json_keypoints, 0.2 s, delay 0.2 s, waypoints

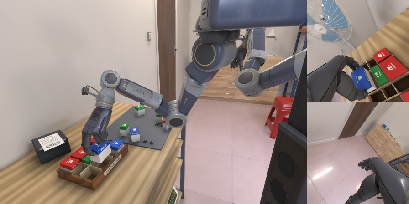R 533 -64 1058, 0 0 -100, 100 0 0, 96, tips 15 -12 123, 21 106 124, 4 106 125, -13 107 122, -28 104 102. L 56 605 899, 6 -2 -100, 93 -36 6, 59, tips 15 -7 125, 24 -81 126, 7 -82 125, -10 -43 56, -22 -42 51. Base. Camera -450 377 1259, 93 4 -37, 2 -100 -5
{"right": {"points": [533.0, -64.1, 1178.1, 474.7, -64.5, 1058.3, 590.7, -64.5, 1058.0], "thumb": [14.9, -12.0, 123.1], "index": [21.1, 105.6, 124.2], "middle": [3.9, 106.3, 125.3], "ring": [-12.6, 106.7, 121.6], "little": [-28.2, 104.4, 102.2]}, "left": {"points": [48.3, 607.5, 1019.0, 92.3, 590.4, 901.8, 18.7, 619.1, 896.8], "thumb": [15.4, -7.5, 124.7], "index": [23.9, -81.4, 125.7], "middle": [6.7, -81.8, 125.2], "ring": [-9.9, -43.1, 55.7], "little": [-21.6, -41.5, 50.7]}, "base": [0.0, 0.0, 0.000]}

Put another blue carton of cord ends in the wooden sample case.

{"right": {"points": [533.2, -63.8, 1178.5, 475.0, -64.0, 1058.6, 591.0, -64.1, 1058.5]}, "left": {"points": [48.3, 607.6, 1011.0, 85.6, 592.9, 893.4, 25.4, 616.6, 889.2], "thumb": [15.2, -15.7, 124.6], "index": [23.6, -77.5, 125.5], "middle": [6.6, -77.8, 124.5], "ring": [-10.0, -43.4, 55.5], "little": [-21.3, -41.5, 50.7]}, "base": [0.1, 0.2, -0.001]}
